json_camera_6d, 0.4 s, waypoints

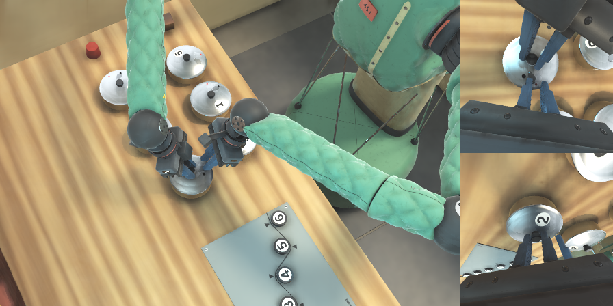R -98 41 1552, 40 45 80, 9 -89 45, 19. L -56 22 1575, -48 49 73, -25 -87 42, 16. Camera 1470, 6 -45 -89
{"right": {"position": [-0.098, 0.041, 1.552], "rotation": [-0.912, 0.103, 0.397, 0.095, -0.888, 0.449], "gripper": 0.019}, "left": {"position": [-0.056, 0.022, 1.575], "rotation": [-0.840, -0.022, -0.542, -0.251, -0.870, 0.425], "gripper": 0.016}}

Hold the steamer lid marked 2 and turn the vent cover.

{"right": {"position": [-0.097, 0.041, 1.551], "rotation": [-0.912, 0.102, 0.396, 0.096, -0.888, 0.450], "gripper": 0.010}, "left": {"position": [-0.059, 0.019, 1.576], "rotation": [-0.840, -0.023, -0.542, -0.250, -0.870, 0.424], "gripper": 0.016}}
